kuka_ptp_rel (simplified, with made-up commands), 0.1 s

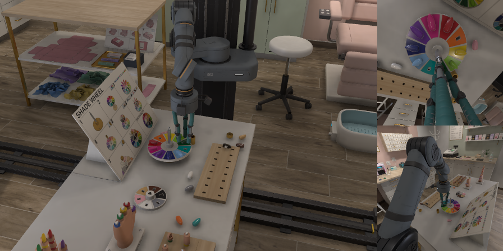R joints 71 -72 41 90 -15 57 25, 527 -139 73, 1 0 -100, -64 -77 -1, 29. Torso joints 703. Base. Camera 1769 -139 985, -82 1 -57, 1 100 1

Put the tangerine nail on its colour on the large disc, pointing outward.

PTP_REL {A1 -1.31, A2 2.00, A3 0.28, A4 -2.59, A5 0.58, A6 0.26, A7 -5.65}
GRIP(32.0)
